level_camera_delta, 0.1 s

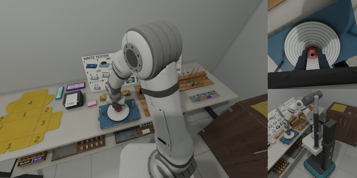R -109 618 382, 0 100 -1, 100 0 -10, 25. Base. Camera 1544, 0 74 68, 100 0 0

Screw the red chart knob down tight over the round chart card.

R500500500500512500494 B500500500
